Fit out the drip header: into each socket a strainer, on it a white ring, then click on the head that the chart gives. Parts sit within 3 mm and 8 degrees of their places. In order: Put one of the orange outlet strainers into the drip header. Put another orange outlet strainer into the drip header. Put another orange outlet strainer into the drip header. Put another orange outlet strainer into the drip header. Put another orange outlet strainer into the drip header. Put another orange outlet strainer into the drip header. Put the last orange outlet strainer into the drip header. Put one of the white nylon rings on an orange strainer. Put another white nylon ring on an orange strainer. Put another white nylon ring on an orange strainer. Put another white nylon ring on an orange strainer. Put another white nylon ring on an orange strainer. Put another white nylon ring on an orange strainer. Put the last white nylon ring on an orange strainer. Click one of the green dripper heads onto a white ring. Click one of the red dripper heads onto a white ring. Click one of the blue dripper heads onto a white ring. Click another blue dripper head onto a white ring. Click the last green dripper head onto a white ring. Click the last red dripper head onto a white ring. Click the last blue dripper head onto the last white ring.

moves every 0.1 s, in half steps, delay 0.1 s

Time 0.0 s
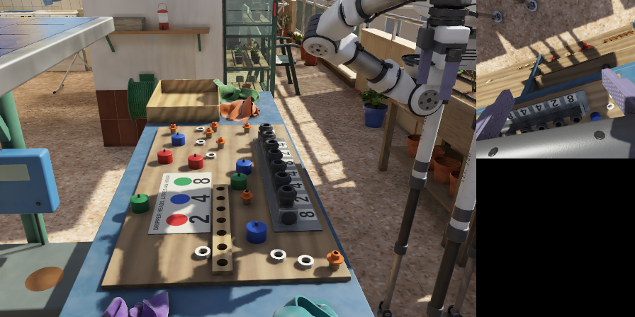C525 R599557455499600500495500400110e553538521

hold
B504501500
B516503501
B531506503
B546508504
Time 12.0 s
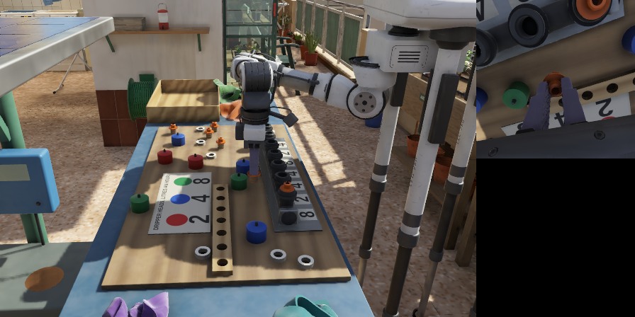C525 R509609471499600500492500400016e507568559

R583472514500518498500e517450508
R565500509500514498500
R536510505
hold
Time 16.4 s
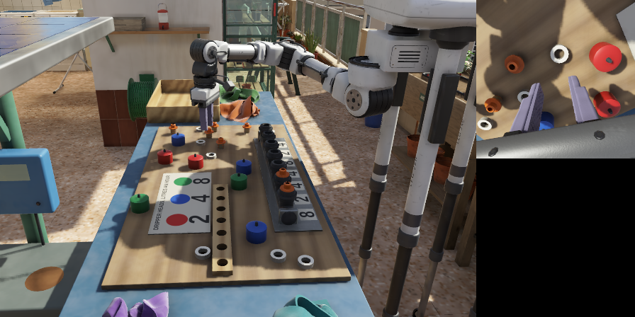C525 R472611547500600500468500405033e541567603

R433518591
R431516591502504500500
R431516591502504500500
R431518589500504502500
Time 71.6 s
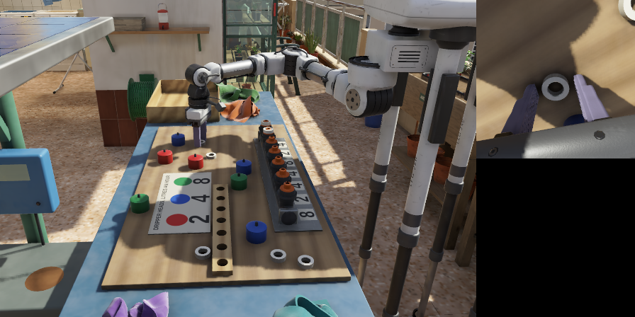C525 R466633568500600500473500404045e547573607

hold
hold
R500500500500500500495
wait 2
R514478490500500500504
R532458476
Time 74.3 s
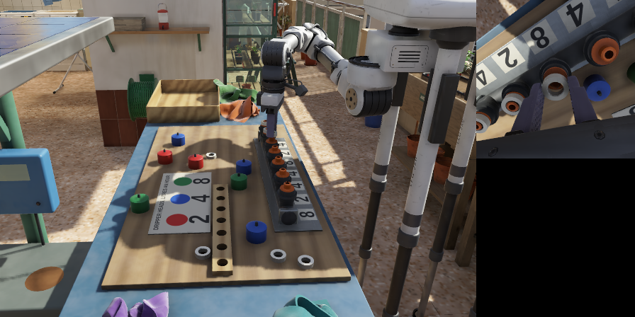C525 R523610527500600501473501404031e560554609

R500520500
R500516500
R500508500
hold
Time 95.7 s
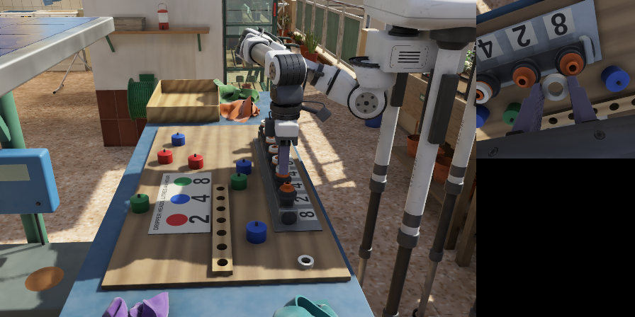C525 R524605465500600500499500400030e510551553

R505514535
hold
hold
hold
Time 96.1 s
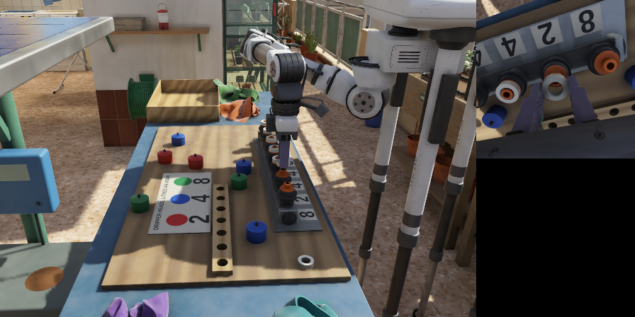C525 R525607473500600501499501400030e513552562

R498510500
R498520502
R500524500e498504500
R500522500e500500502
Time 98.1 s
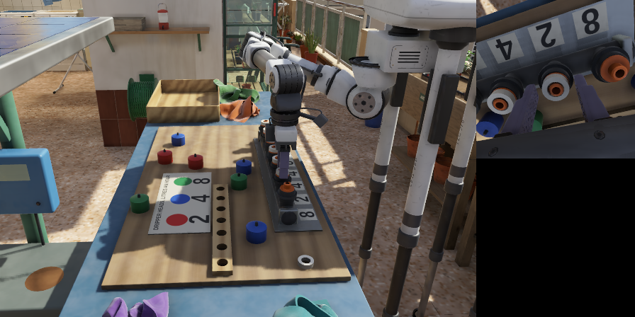C525 R525612473500600501499501400046e512554562

R509472419e468504409
R513502395e460522383
R514522387
R514530385
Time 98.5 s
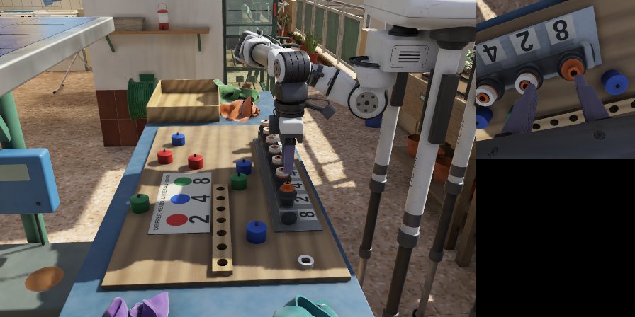C525 R526605459500600501499501400046e507553546

R514530385
R512530385
R512532387
R512536389
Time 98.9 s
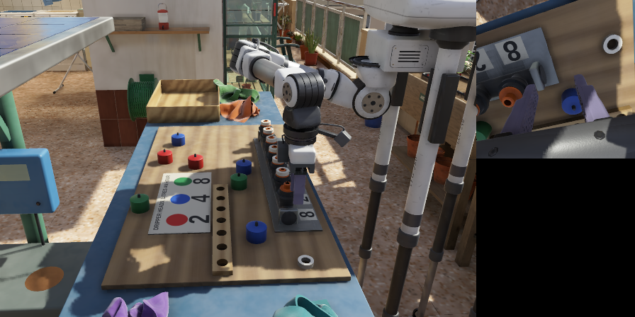C525 R529611435501600501499501400046e505555521

R511544394
R509556422
R504560456
R500542484
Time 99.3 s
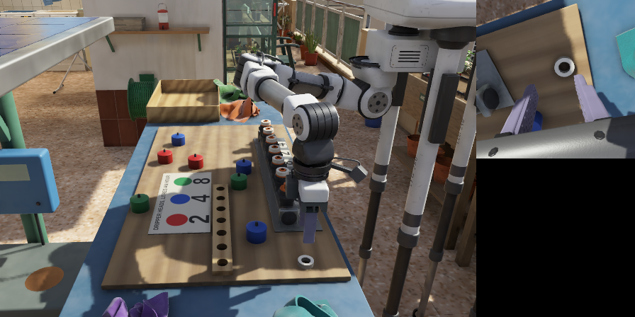C525 R531619414501600501499501400046e508560500

hold
hold
hold
R498520500
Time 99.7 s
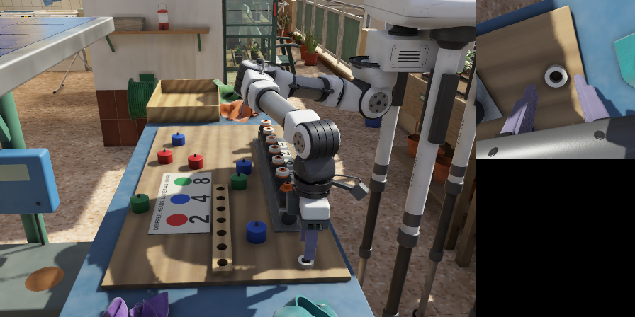C525 R531625412500600500499500400046e508563498

R498538500
R500540500
R500528500
R500518500
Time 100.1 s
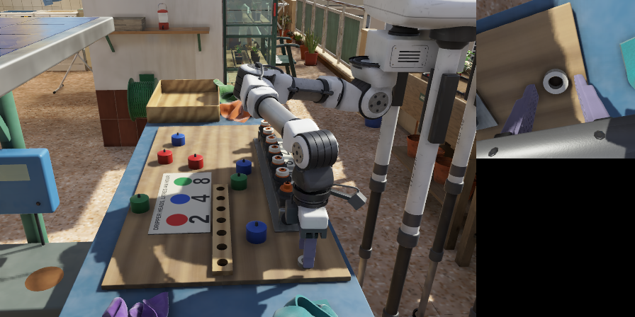C525 R531630412500600500499500400046e508565498

R500512500
R500506500
hold
R500500500
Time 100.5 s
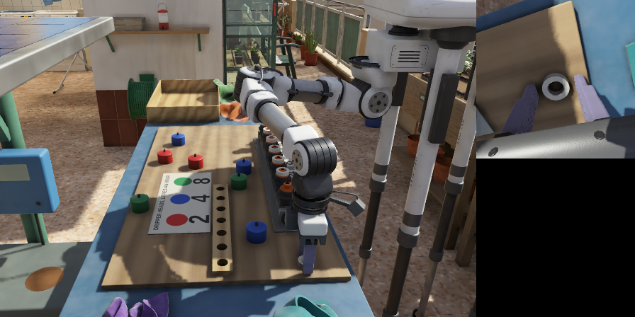C525 R531633412500600500499500400046e508567498

R500500500502500500481
hold
hold
R500500500
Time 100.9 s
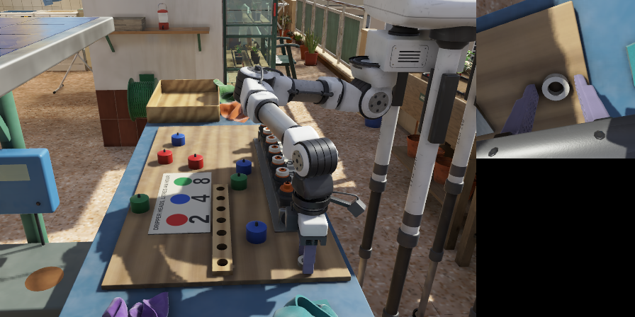C525 R531633412500600501499501400045e508567498

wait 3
R500500500500500500495
hold
hold
R499482510500500500504
R497462524
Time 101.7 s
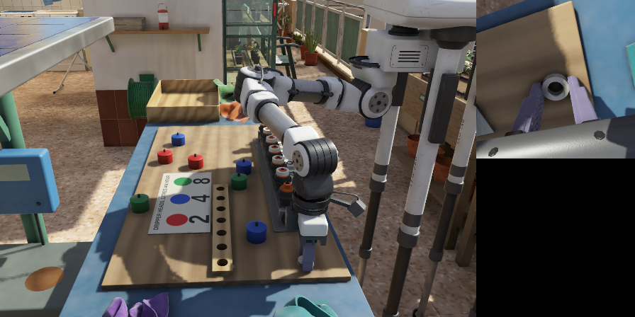C525 R531633412500600501499501400031e508567498

R493446550
R490444571
R489444581
R488446583500500500500
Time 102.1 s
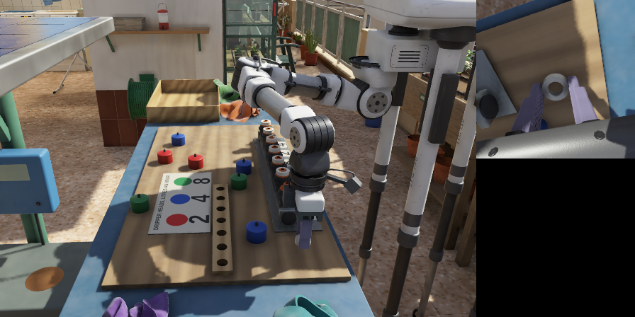C525 R530624421500600501499501400031e506561507

R490446585
R488448585
R488450587
R488456587
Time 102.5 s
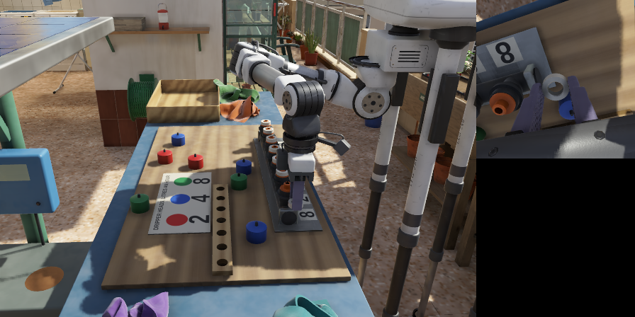C525 R528613439500600500499500400031e505555525

R492476574
R494496554
R496504530
hold
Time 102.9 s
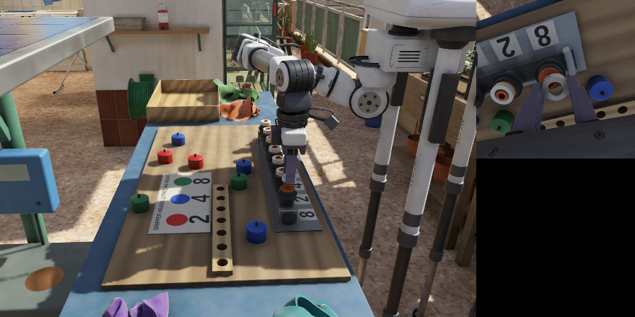C525 R526607454500600501499501400031e507553541

hold
hold
hold
R500508498
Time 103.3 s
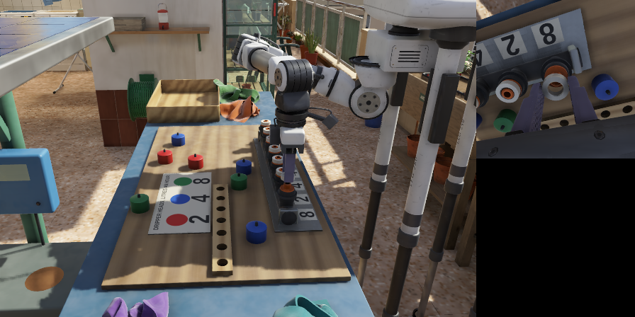C525 R526607456500600501499501400031e507553543

R498518498498500500500
R498522498
R498522500
R500520500
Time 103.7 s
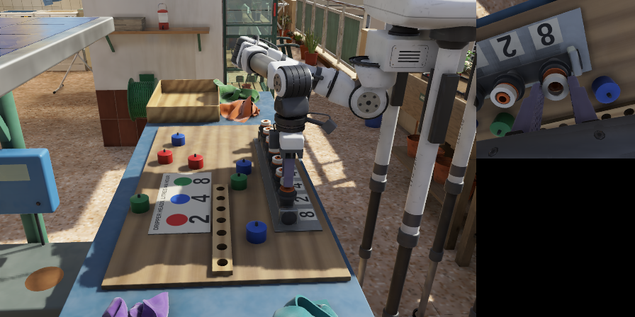C525 R526611455500600500499500400031e506555543

R500516500
R500508500
hold
hold
R500502500500500500515
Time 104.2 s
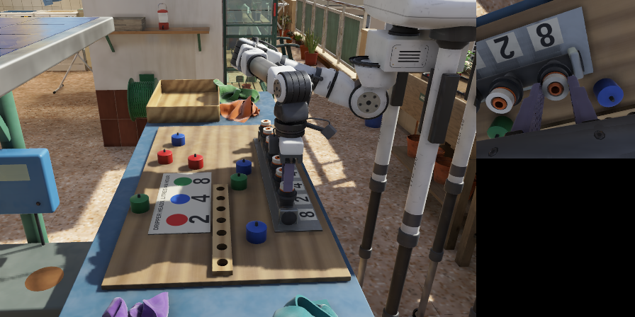C525 R526613455500600500499500400031e506556543

hold
hold
hold
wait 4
R484484502
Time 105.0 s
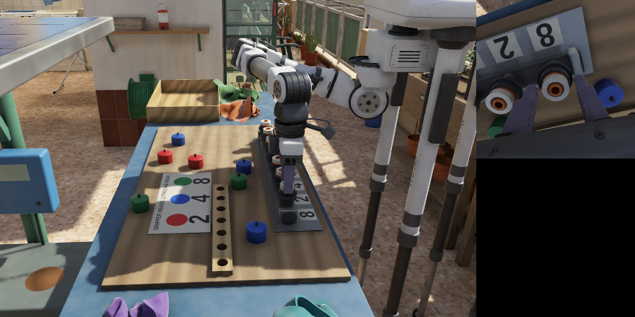C525 R526613455500600500499500400046e506556543

R461472505
R430478506
R406494509500500500514
R391506511
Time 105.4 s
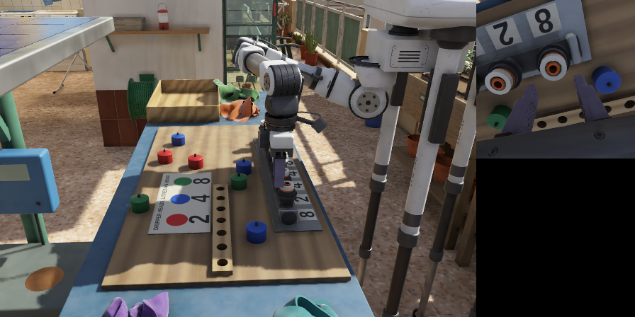C525 R518610456500600500499500400046e506556545

R389510513
R391514513
R391516511
R392516509
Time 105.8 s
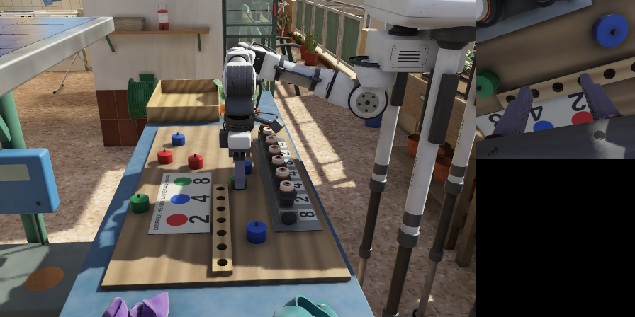C525 R496611459501600500499500400060e506560548

R392514509502500502500
R391514511
R389514511
R392514509
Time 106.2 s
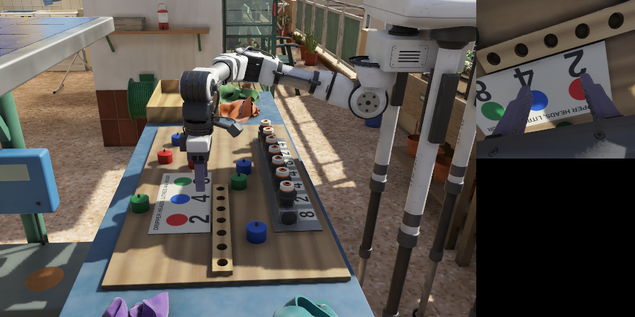C525 R473614461501600500499500400060e504563544

R392516509
R392516509
R394518509
R410522507
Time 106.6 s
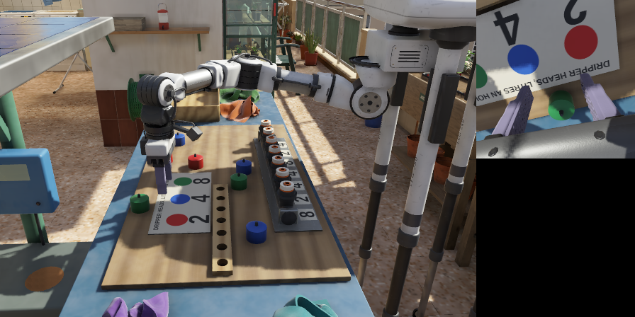C525 R451617464501600500499500400060e502567536

R435524505
R463516503
hold
hold
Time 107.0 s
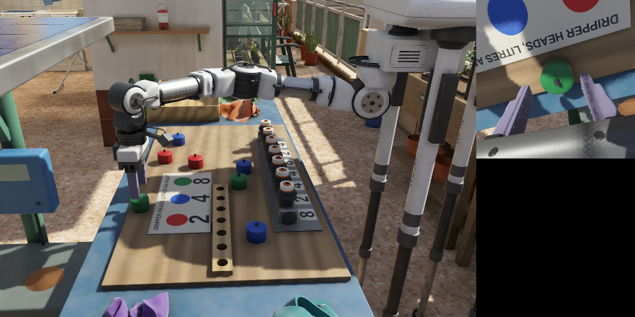C525 R437621465501600500499500400060e502570527

hold
hold
hold
R500500498
R501500496
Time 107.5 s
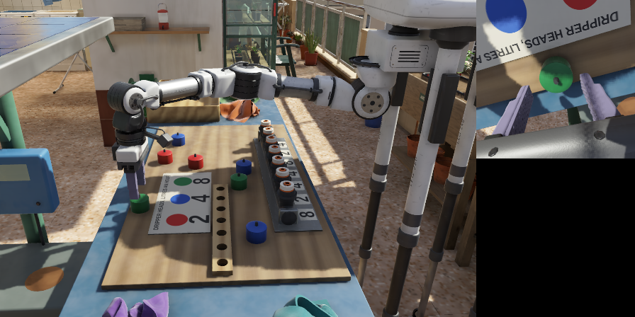C525 R437621465500600500499500400060e502570527

hold
hold
hold
R500514500
R502532500
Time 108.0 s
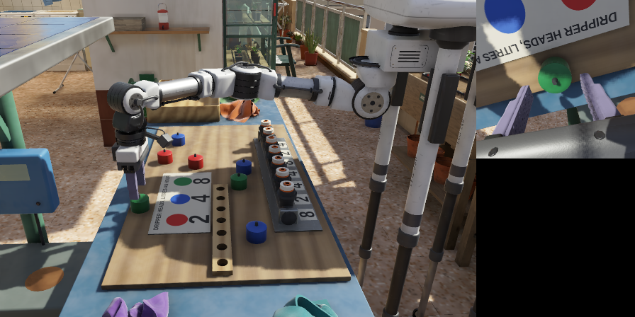C525 R437621465500600500499500400060e502570526

R502546500502500500500
R500550500
R500536500
R500520500
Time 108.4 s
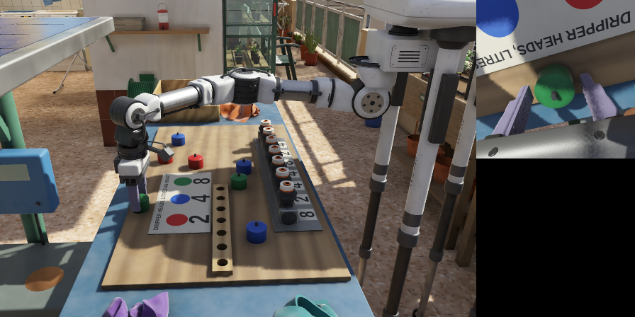C525 R437630465500600501499501400060e501574527

R500506500
hold
R500500500500500500481
hold
hold
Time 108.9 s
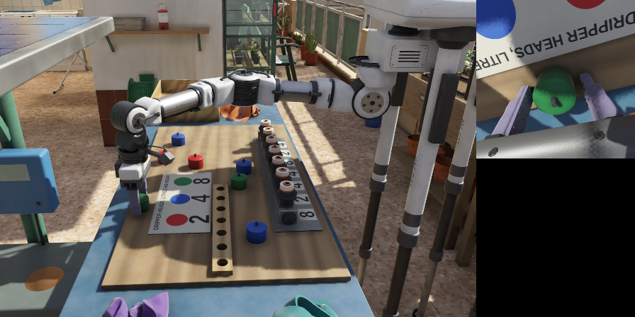C525 R437632465500600501499501400060e501575527

hold
hold
hold
hold
R500500500500500500494
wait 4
R500500502
hold
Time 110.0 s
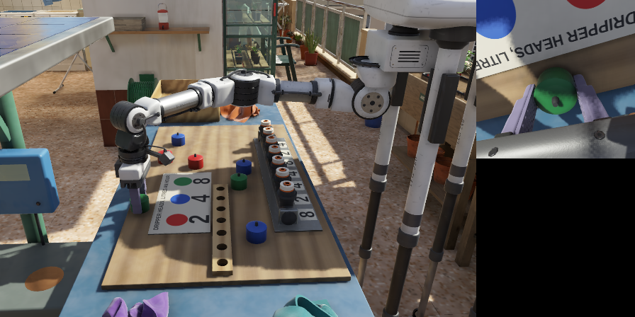C525 R437632465500600501499501400045e501575527

hold
hold
R516482498500500500490
R537466495
R568458493
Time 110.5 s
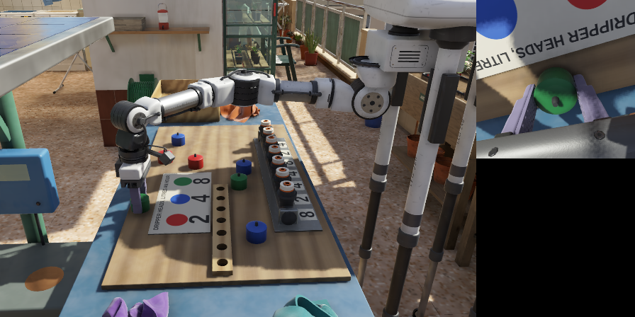C525 R438631465500600501499501400045e501575528

R592462491
R606466491498500498500
R609468489
R609470489
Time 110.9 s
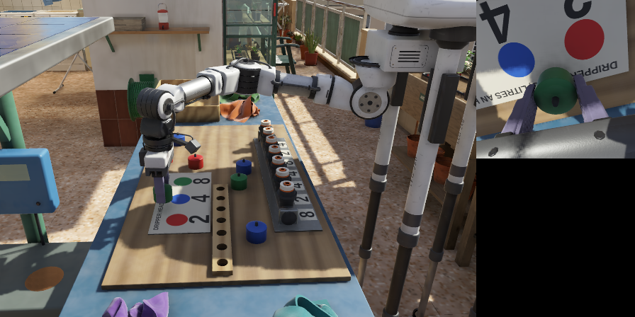C525 R455623463499600501499501400045e502569539

R609470489
R609470489
R609470489
R609470487
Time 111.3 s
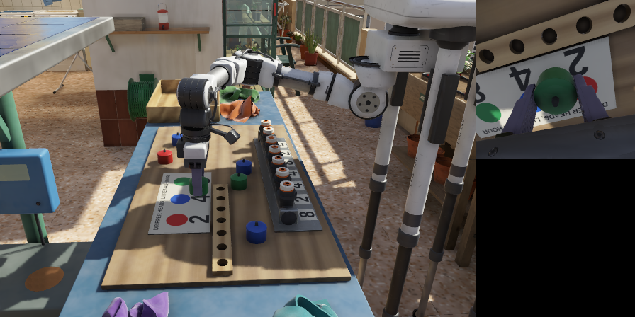C525 R477617461499600501499500400045e504564546

R609470489
R609470489
R609470489
R609472487
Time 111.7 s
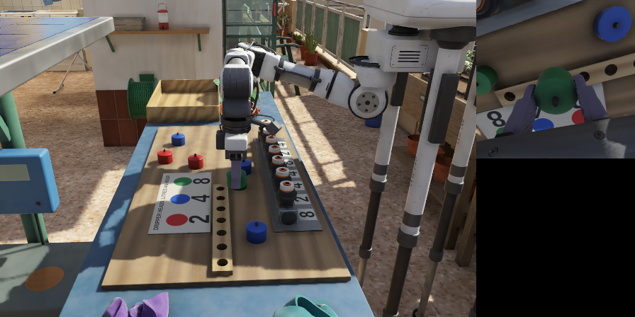C525 R499611458499600501499501400045e506559547

R607474487
R592484491
R572496494
R541500496
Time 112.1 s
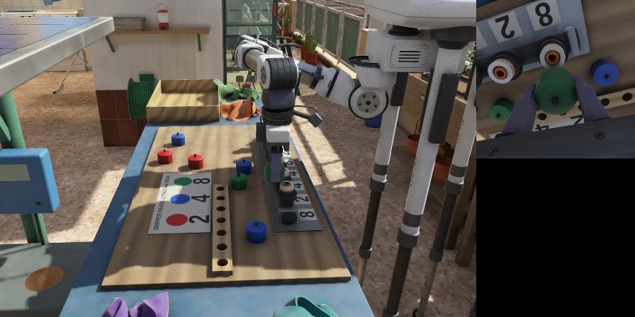C525 R521606456499600501499501400045e507554544

hold
hold
hold
R502510500
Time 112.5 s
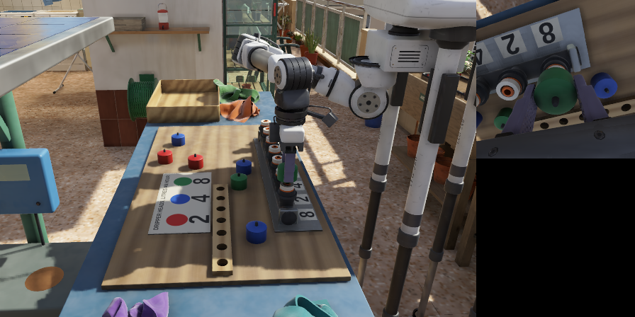C525 R526606455500600501499501400045e507553542

R504520501
R504530501
R500532498498500500500
R500532500
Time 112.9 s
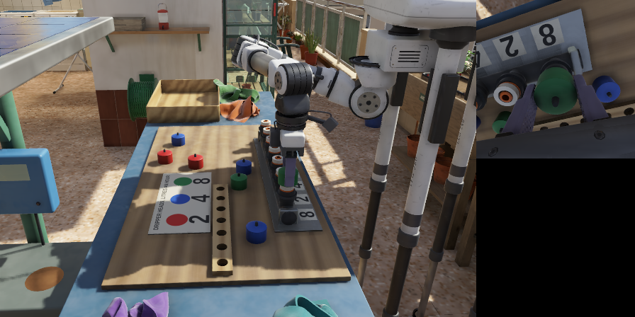C525 R526610456500600501499501400045e506555542

R500530500
R500530500
R500530500
R502526500
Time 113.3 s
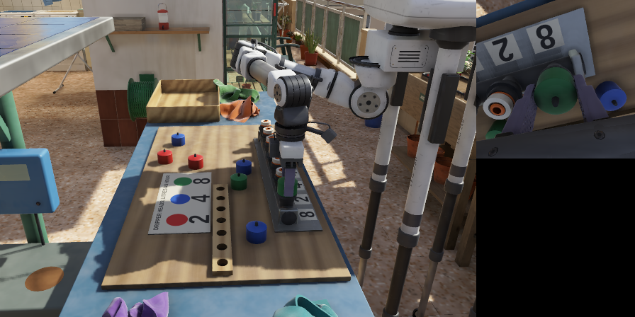C525 R526616455500600500498500400045e505557543

R502526500
hold
hold
R500510500
R500498500
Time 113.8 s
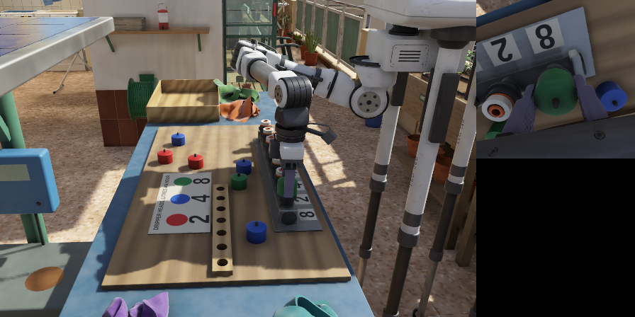C525 R526616455499600500498500400045e505558542

R500494500
hold
hold
R500494500500498498515
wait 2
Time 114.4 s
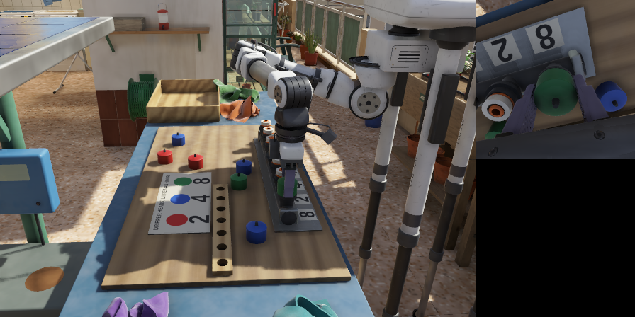C525 R526616455500600500499500400045e505558543

hold
hold
hold
hold
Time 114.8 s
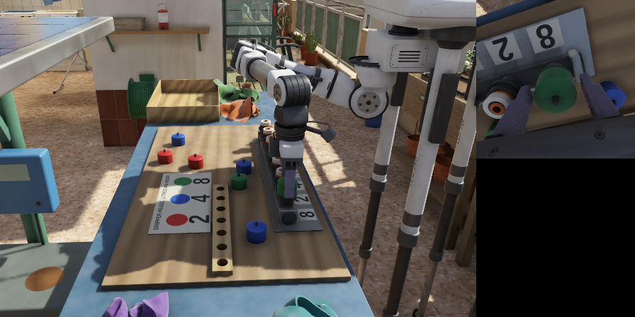C525 R526615455500600500499500400060e505557543

hold
R500470500
R500438502
R493410507
R481408520
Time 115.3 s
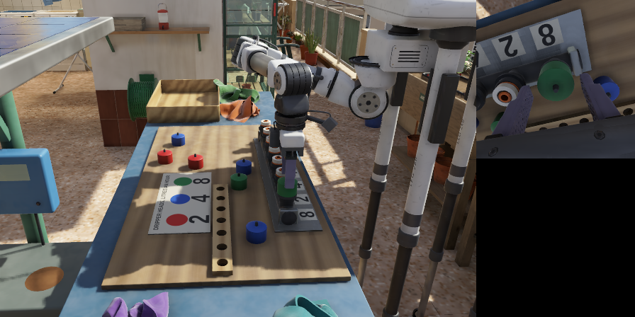C525 R526607456500600500499500400060e506555543

R459442547
R437488572
R423520584
R423530586
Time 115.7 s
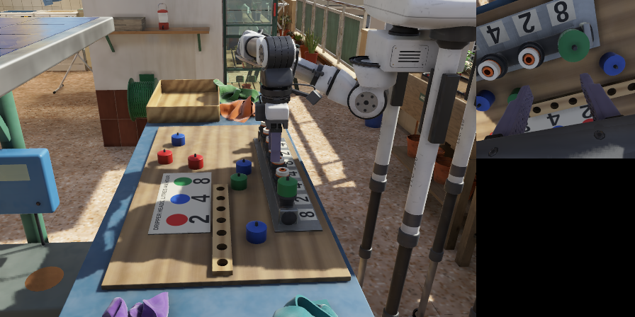C525 R517598467501600500499500400060e509552553

R425532584
R425532586
R423532586
R423532584
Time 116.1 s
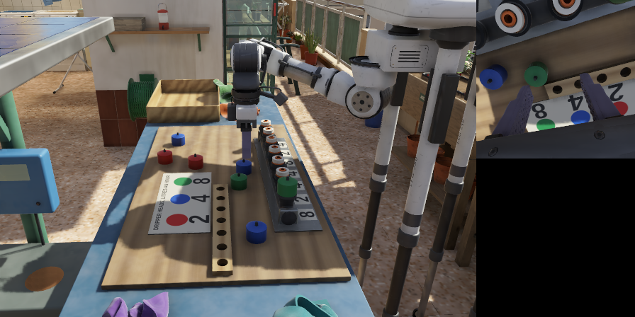C525 R501604485501600500499500400060e514561570

R423530584502502502500
R425530584
R425530586
R423532586
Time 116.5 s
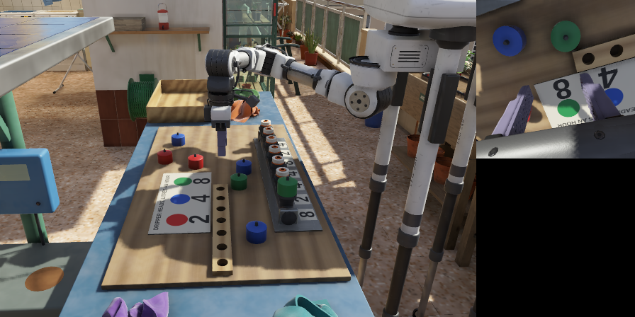C525 R486611502501600500499500400060e520567582

R423532584
R428532581
R440534568
R455536550
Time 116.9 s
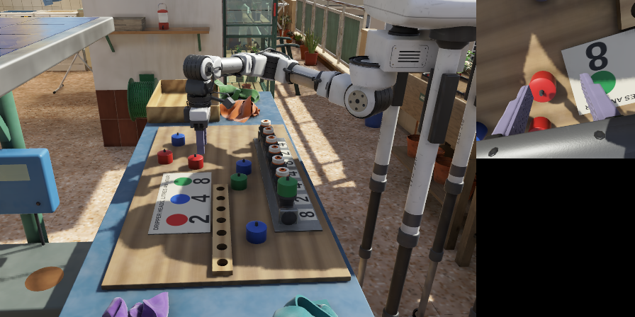C525 R471617520501600500499500400060e524572589

R476524527
R490508511
hold
hold
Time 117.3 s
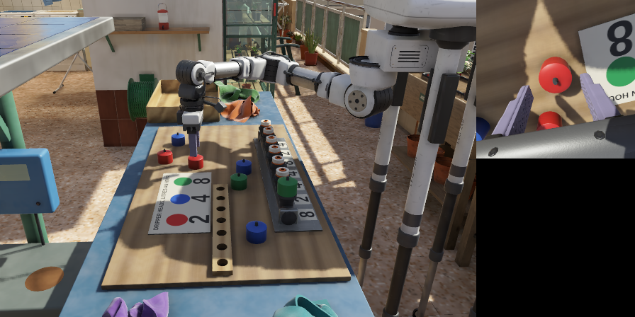C525 R466621525500600500499500400060e525575590

hold
hold
R502518498
R502536500
R500550500
